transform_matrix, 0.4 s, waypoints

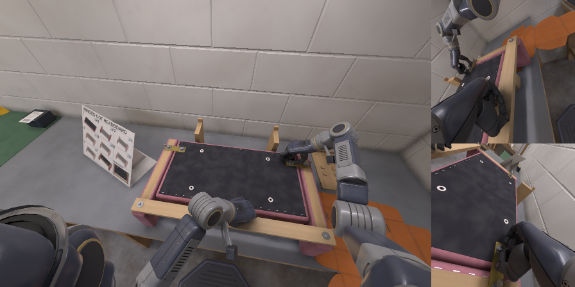R 588 -259 160, -1 0 -100, 23 97 0, 6, tips 18 32 106, 18 63 108, 6 43 74, -10 40 66, -22 39 60. L 293 -54 159, 1 -3 -100, -49 87 -4, 0, tips 18 -40 103, 20 -54 104, 6 -44 72, -10 -41 65, -21 -40 58. Base. Camera 109 11 769, 66 10 -74, 16 -99 0
right matrix: -0.974 0.227 -0.012 0.588 0.227 0.974 0.002 -0.259 0.012 -0.001 -1.000 0.160; gripper: 0.006; thumb: 0.018 0.032 0.106; index: 0.018 0.063 0.108; middle: 0.006 0.043 0.074; ring: -0.010 0.040 0.066; little: -0.022 0.039 0.060
left matrix: -0.869 -0.494 0.014 0.293 -0.494 0.869 -0.035 -0.054 0.005 -0.037 -0.999 0.159; gripper: 0.000; thumb: 0.018 -0.040 0.103; index: 0.020 -0.054 0.104; middle: 0.006 -0.044 0.072; ring: -0.010 -0.041 0.065; little: -0.021 -0.040 0.058
base: 0.000 0.000 0.000

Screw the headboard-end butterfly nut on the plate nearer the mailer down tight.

right matrix: -0.814 0.580 -0.012 0.587 0.580 0.814 -0.004 -0.259 0.008 -0.010 -1.000 0.160; gripper: 0.007; thumb: 0.018 0.031 0.106; ring: -0.010 0.040 0.065; little: -0.021 0.039 0.060
left matrix: -0.869 -0.495 0.010 0.293 -0.495 0.868 -0.025 -0.053 0.004 -0.026 -1.000 0.152; thumb: 0.018 -0.037 0.106; index: 0.019 -0.058 0.108; little: -0.021 -0.040 0.057
